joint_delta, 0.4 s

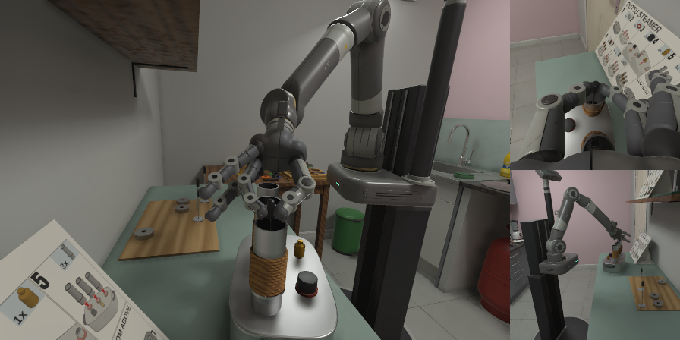R joints -58 20 -17 117 90 45 -48, 424 548 275, 9 84 -54, 99 -10 1, 6, tips 0 -16 175, 30 100 175, 0 14 177, -30 99 175. Torso joints 743. Base. Camera 446 896 419, 2 -97 -24, -100 -3 4

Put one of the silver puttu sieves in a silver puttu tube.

R501502500502505501494494t500504498i500500500m500494497r500500500
